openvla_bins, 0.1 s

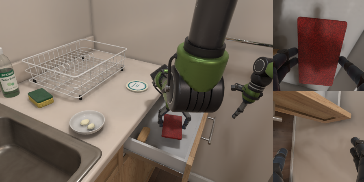R 479 49 944, -6 35 94, 23 -91 35, 126, tips 0 -75 146, 12 74 147, -12 74 147. L 159 147 860, -5 86 50, 98 14 -15, 81, tips 0 49 145, 12 -49 146, -12 -49 147. Camera 623, 5 -86 -51

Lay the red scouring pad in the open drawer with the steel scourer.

128 128 128 128 128 128 255 128 128 128 128 128 128 128 128 128 128 133 131 128 128 128 160 128 128 128 128 128 128 128 128 128
